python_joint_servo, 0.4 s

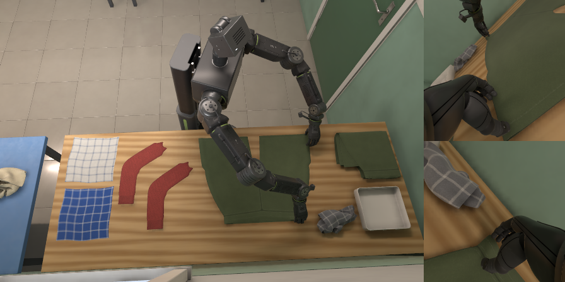R joints 83 42 -122 63 -122 54 -77, 616 -426 813, 0 0 -100, 54 -84 0, 41, tips 13 15 104, 18 68 105, 4 69 105, -10 71 102, -23 74 91. L joints 72 16 -100 60 104 -36 -37, 584 -8 809, -1 0 -100, -35 94 1, 51, tips 12 -8 105, 18 -71 105, 4 -72 105, -10 -72 102, -23 -74 91. Torso joints 738. Base. Camera 255 -736 2217, -12 36 -92, 95 31 0
right.servo_j([1.447, 0.740, -2.124, 1.100, -2.136, 0.951, -1.346])
right.gripper.move(0.041)
right.move_thumb(0.013, 0.015, 0.104)
right.move_index(0.018, 0.068, 0.105)
right.move_middle(0.004, 0.069, 0.105)
right.move_ring(-0.010, 0.071, 0.102)
right.move_little(-0.023, 0.074, 0.091)
left.servo_j([1.248, 0.276, -1.737, 1.045, 1.817, -0.635, -0.649])
left.gripper.move(0.051)
left.move_thumb(0.012, -0.008, 0.105)
left.move_index(0.018, -0.071, 0.105)
left.move_middle(0.004, -0.072, 0.105)
left.move_ring(-0.010, -0.072, 0.102)
left.move_little(-0.023, -0.074, 0.091)
torso.move(0.738)
base.move(0.000, 0.000, 0.000)

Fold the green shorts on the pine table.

right.servo_j([1.445, 0.739, -2.124, 1.097, -2.136, 0.949, -1.347])
right.gripper.move(0.051)
right.move_thumb(0.012, 0.007, 0.104)
right.move_index(0.018, 0.071, 0.106)
right.move_middle(0.004, 0.071, 0.105)
left.servo_j([1.248, 0.281, -1.736, 1.051, 1.815, -0.630, -0.647])
left.move_thumb(0.013, -0.007, 0.105)
left.move_index(0.018, -0.070, 0.105)
left.move_ring(-0.010, -0.071, 0.102)
